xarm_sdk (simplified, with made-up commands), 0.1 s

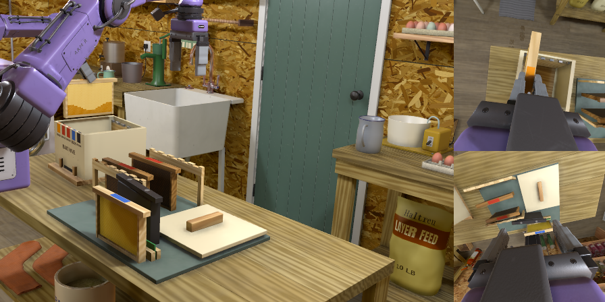R 584 -70 1302, 0 0 -100, 0 -100 0, 94. L 655 589 1186, 55 -2 -84, -3 -100 0, 21. Base. Camera -266 -1157 1464, 65 71 -26, 74 -67 5
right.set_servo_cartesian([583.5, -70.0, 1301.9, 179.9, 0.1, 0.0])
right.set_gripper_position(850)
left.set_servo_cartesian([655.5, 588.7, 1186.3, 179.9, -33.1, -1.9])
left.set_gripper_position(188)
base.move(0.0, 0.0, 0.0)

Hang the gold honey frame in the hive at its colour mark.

right.set_servo_cartesian([582.8, -70.6, 1302.2, 180.0, 0.0, 0.0])
left.set_servo_cartesian([655.4, 587.5, 1151.0, 179.9, -33.1, -1.9])
left.set_gripper_position(0)
